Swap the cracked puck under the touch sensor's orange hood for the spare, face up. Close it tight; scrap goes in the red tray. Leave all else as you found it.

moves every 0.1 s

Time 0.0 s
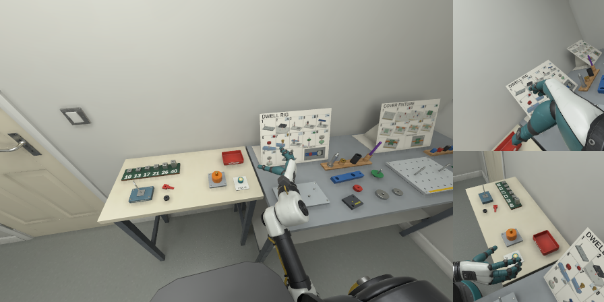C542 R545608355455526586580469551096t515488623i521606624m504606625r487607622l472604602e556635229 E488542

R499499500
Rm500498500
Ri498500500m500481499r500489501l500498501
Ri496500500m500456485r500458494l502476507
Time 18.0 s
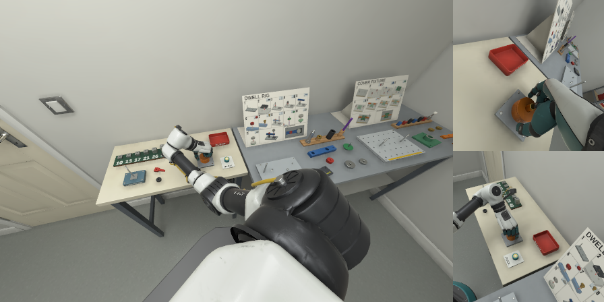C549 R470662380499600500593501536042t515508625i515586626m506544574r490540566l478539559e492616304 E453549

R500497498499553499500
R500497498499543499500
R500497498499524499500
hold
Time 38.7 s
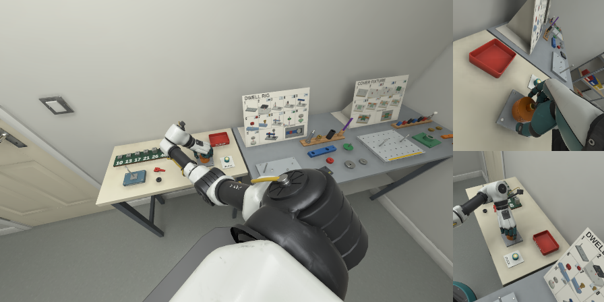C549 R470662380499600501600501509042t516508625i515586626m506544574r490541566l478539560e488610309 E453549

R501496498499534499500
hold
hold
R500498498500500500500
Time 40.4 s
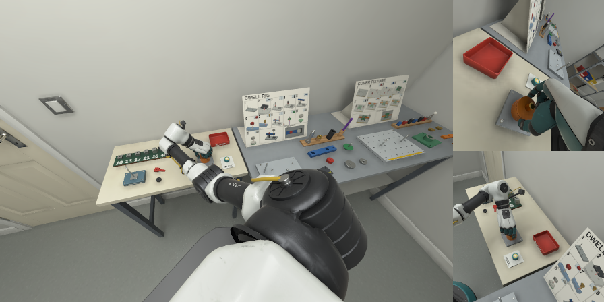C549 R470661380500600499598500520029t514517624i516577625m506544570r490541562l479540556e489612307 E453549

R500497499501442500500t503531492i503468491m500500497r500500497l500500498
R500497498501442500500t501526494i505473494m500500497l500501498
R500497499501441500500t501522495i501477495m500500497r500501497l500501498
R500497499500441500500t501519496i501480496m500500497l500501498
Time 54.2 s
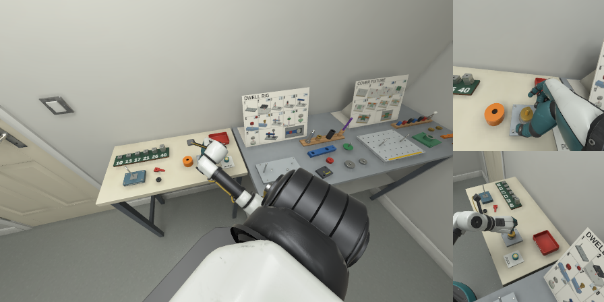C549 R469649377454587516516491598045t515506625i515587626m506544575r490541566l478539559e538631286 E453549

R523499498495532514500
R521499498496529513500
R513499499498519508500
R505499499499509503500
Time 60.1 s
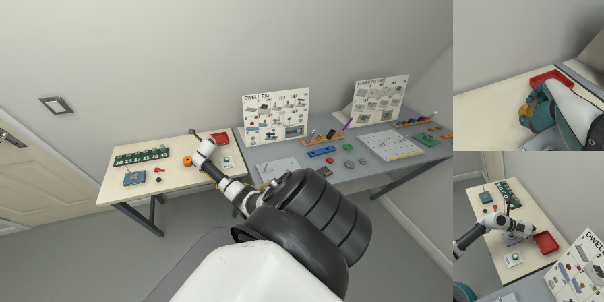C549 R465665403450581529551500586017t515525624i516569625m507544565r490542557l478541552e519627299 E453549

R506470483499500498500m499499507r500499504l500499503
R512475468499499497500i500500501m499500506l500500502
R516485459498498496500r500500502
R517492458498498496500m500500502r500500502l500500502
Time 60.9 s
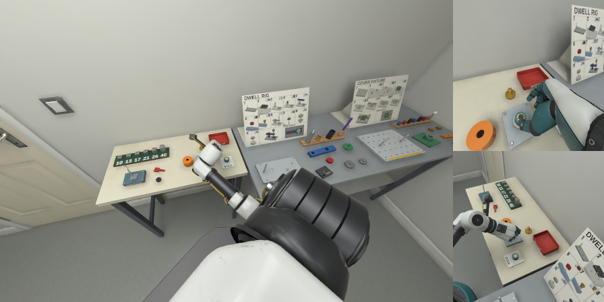C549 R474654380455586525549500587027t515517624i515576626m506543574r490541565l478540558e532632285 E453549

R505499486r500499501l501500501
hold
hold
Rl500499501
hold
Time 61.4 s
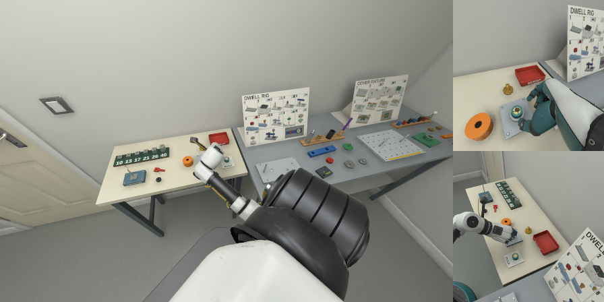C549 R475654377456586525549500587027t515517624i515576626m506543574r490540566l479539560e534633282 E453549

hold
hold
R499498500
hold
hold
R499499499
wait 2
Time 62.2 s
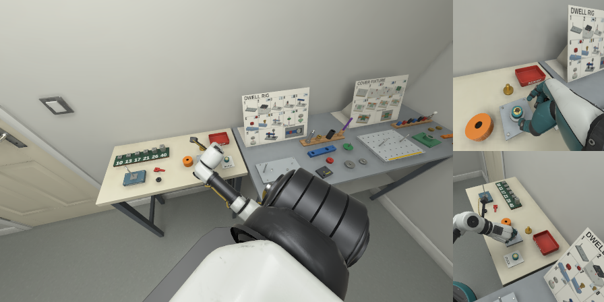C549 R475654377456586525549500587027t515517624i515576626m506543574r490540566l478539560e533633282 E453549

R495507502
R490515504
R488520505
R490517504
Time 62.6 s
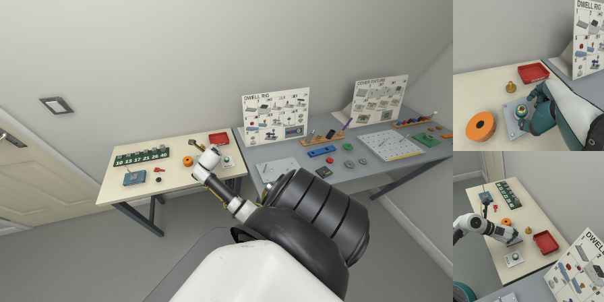C549 R472660379456587525549500587027t515517624i515576626m506543574r490540566l478539560e530633282 E453549

R492513503
R494509502
R497505501
hold
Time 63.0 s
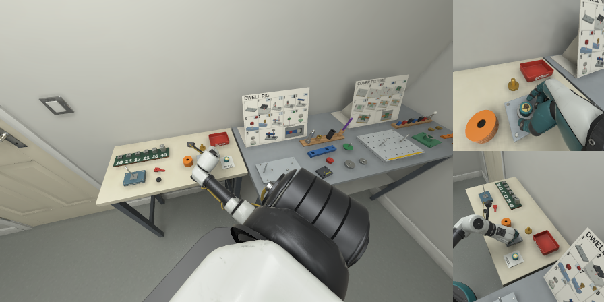C549 R470664380456586525549500587027t515517624i515576626m506543574r490540566l478539560e528633282 E453549

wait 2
R499499499t501511501i500494500
hold
Ri500494499
Ri500494500
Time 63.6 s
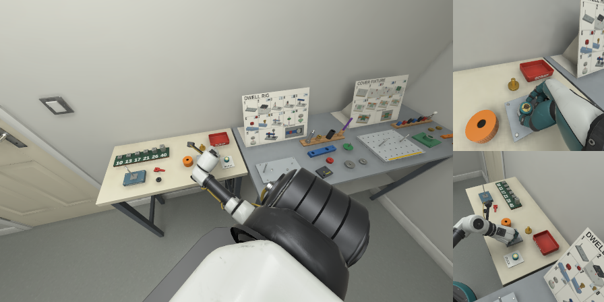C549 R470664380456586525549500587016t516526625i515570626m506543574r490540566l478539560e527633282 E453549

Rt500505498i500494499m500500499r500500499l500500499
Rt500508497i501491498m500500497r500500497l501500497
R500493499t500507498i501493498
R500481499t500508498i501492498m500500497r500500497l501501497
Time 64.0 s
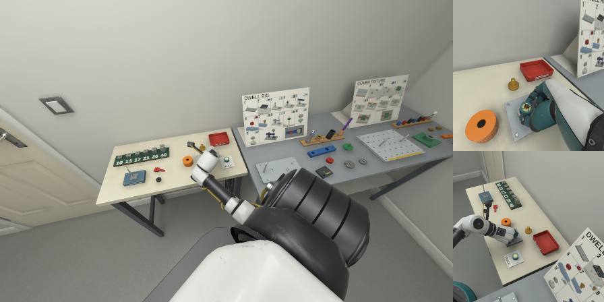C549 R470664380456586525549500587013t515527624i515568625m506543572r490540564l479539558e527633282 E453549

R502472507500501500500i500491498m500500497r500500497l501501497
R507469520500503500500t501509498m500500497r500500497
R513476535500505500500m500500497r500500497l500500498
R518487546500507500500m500500497r500500497l500500498
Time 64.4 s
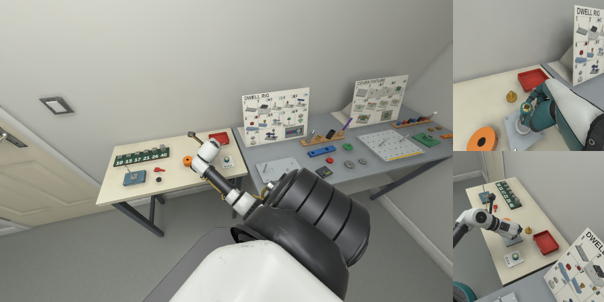C549 R473654387457586526552500586013t515527624i515567625m506543568r490540561l479540555e529631290 E453549

R521497552500507499500
R522500555500507499500i502491498m500500497r500501498l500501498
R521500553500507500500t501511498i502489498
R520501550500507500500t501513497i502487497m500501498
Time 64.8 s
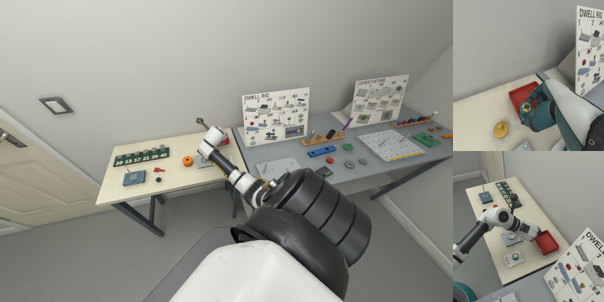C549 R482654408460587529560500580013t515527624i515567625m506543565r491540558l479540552e529624305 E453549

R516508541500506500500t501515496i502486496m500501498r499501499l500501499
R511518529501505500500t501515496i502485496
R506525515m500501499l500501499
R502526505501502500500r500501499
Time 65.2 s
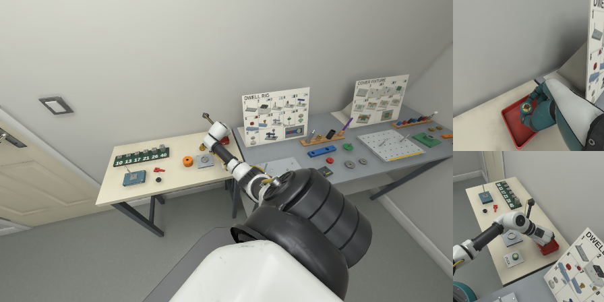C549 R487660421462587532565500576013t515528624i515567625m506544563r490541557l478541552e524619313 E453549

R500520499t501514496i502486496
R500515497t501511497i502488497r500501499
R500508498t500507498i501493498r500501499
R500503498t500506499i501494499m500500501r500501500
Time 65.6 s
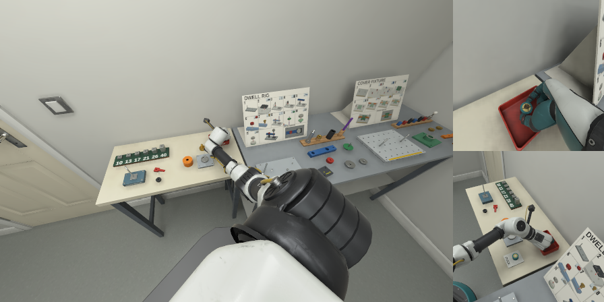C549 R487667422462587533565500576014t515527624i515567625m506545563r490542556l478542551e522619313 E453549

Rm500500502r500500501l500499501
Rt501508498i501492498
hold
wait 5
Rt500504499i500496499
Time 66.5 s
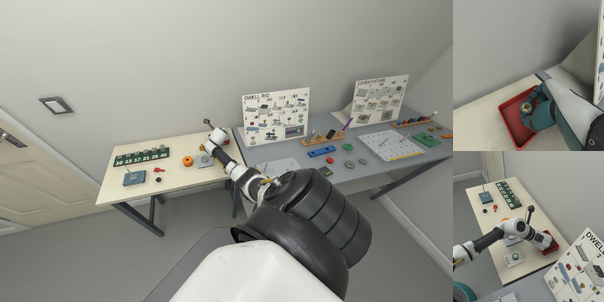C549 R487668421462587533565500576014t515527624i515567625m506545565r490542557l478541552e522619313 E453549

Rt500499500i500499500
Rt500498500i500502500
Rt500496500i500504500
Rt500492500i500508500m500500502r500500502l500500502
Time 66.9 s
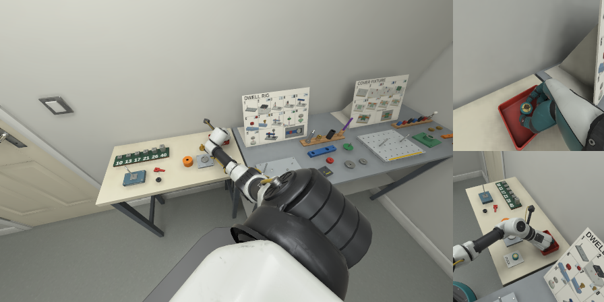C549 R487668421462587533565500576019t515524624i515570625m506545565r490542557l478541552e522619313 E453549

R500495499m500499505
R501484498t500495500i500504500m500499507r500498506l501499505
R502473496m500499506
R506469483m500500504r500500504
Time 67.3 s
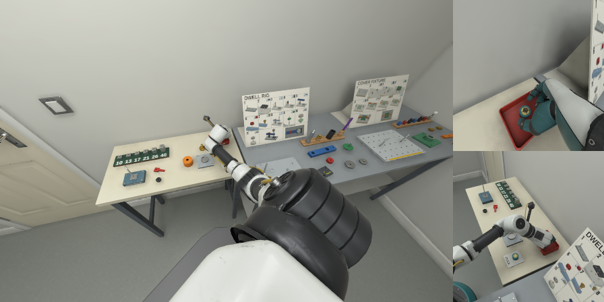C549 R487663421462586533565500576027t515518624i515576625m506544571r490540562l478540556e524619312 E453549

R512473469501501501500r500500502l500500502
R517482456m500500502r500500502l500500502
R520491451501501501500
R521498448501501501500r500500502
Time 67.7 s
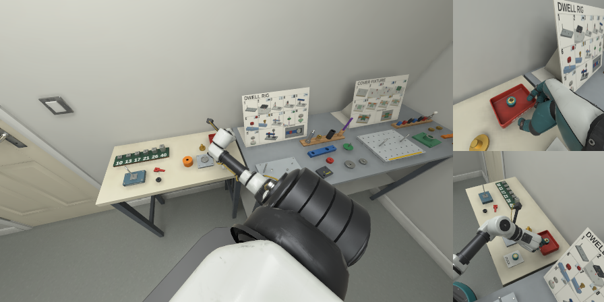C549 R494655404462586535567499575027t515517624i515576625m506544574r490540565l478540559e539624304 E453549

R520500449501501502500r500500501l501499501
R519502450
R518502454501500501500
R516503459501500501500
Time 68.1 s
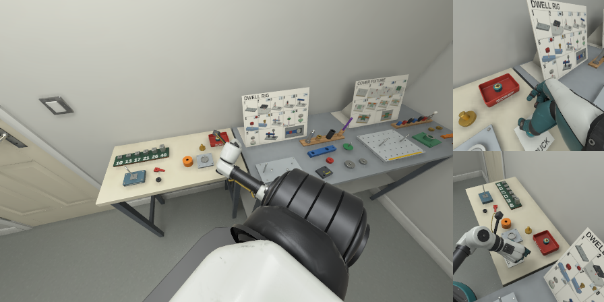C549 R500656388461584536567500574027t515517624i515576625m506544574r490540566l479539560e556624291 E453549

R513503464
R510502470500500501500
R508502477500501501500
R505501486
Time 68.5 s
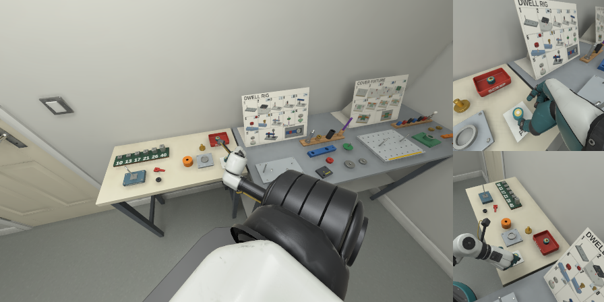C549 R506657375460583537568500573027t515517624i515576625m506544574r490540566l479539560e565623283 E453549

hold
hold
hold
hold
hold
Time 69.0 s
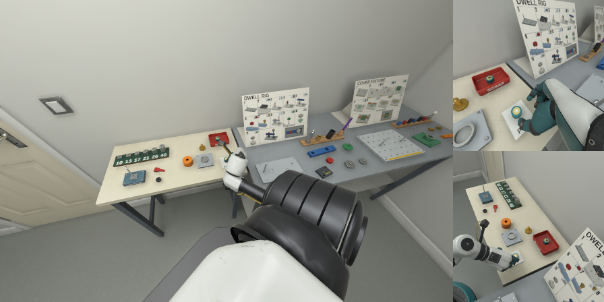C549 R506658375459583537568500573027t515517624i515576625m506544574r490540566l479539560e566622282 E453549

R498499501
hold
hold
R498499499
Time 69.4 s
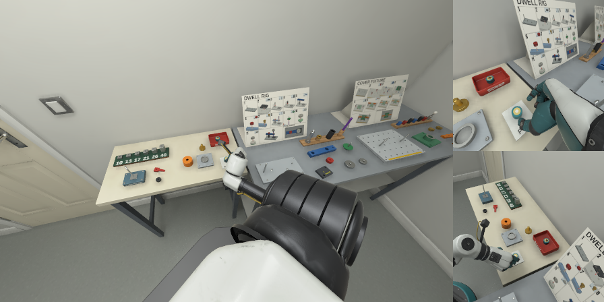C549 R506658375460583537568500573027t515517624i515576625m506544574r490540566l479539560e565623282 E453549

hold
hold
R495507504
R491515508
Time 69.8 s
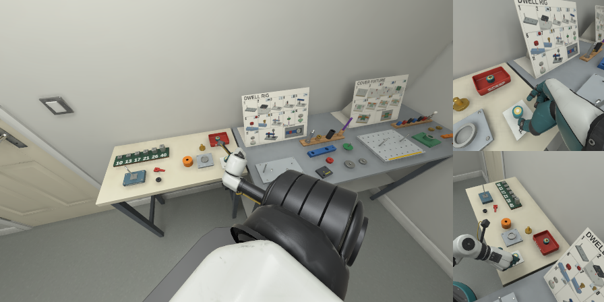C549 R505659376459583537568500573027t515517624i515576625m506544574r490540566l479539560e564623282 E453549

R488519509
R489517507
R492513505
R494509504
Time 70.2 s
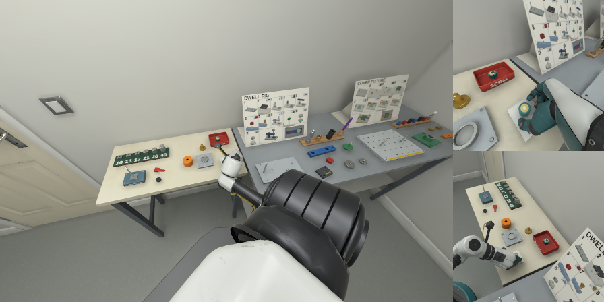C549 R501666379460584537568500573027t515517624i515576625m506544574r490540566l479539560e557627281 E453549

R496505502
hold
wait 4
R500498499
hold
